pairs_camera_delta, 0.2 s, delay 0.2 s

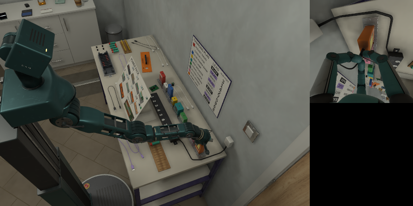R 280 215 1331, 20 28 94, -95 -18 26, 2, tips 0 -8 136, 11 6 155, -7 4 136. Base. Camera 1298, 1 -64 -77

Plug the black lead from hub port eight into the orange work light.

position x=+0 y=-1 z=+1 rotation rx=-0.2 ry=-0.5 rz=+0.4 grip=-2 thumb thumb_x=+0 thumb_y=+9 thumb_z=-5 index index_x=-3 index_y=-2 index_z=-2 middle middle_x=+12 middle_y=-7 middle_z=-10 | base forward=+0 left=+0 turn_left=+0.0
